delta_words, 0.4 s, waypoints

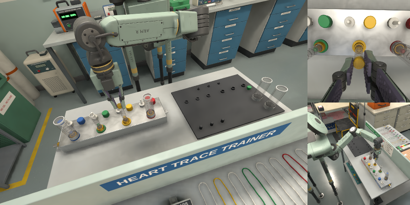R -173 354 359, 0 100 0, 96 0 28, 18. Base. Camera 521, -8 71 70, 99 11 0

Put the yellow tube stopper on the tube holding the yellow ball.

R right 1 down 13 near 1 tipaway 0 close 7 B500500500
